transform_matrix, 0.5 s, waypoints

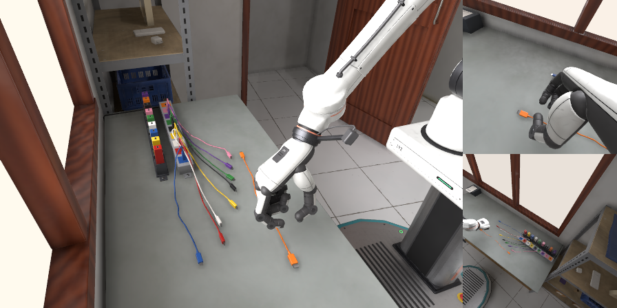R 607 88 90, -13 35 -93, 99 -4 -15, 12, tips 24 43 154, 25 90 156, 9 62 106, -14 57 94, -31 56 85. Base. Camera 881 494 651, -25 -76 -61, -95 31 0
matrix: 0.093 0.988 -0.127 0.607 0.937 -0.044 0.347 0.088 0.337 -0.151 -0.929 0.090; gripper: 0.012; thumb: 0.024 0.043 0.154; index: 0.025 0.090 0.156; middle: 0.009 0.062 0.106; ring: -0.014 0.057 0.094; little: -0.031 0.056 0.085
base: 0.000 0.000 0.000

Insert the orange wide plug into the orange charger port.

matrix: 0.094 0.988 -0.126 0.608 0.937 -0.045 0.348 0.085 0.338 -0.150 -0.929 0.031; index: 0.024 0.090 0.156; little: -0.030 0.056 0.084
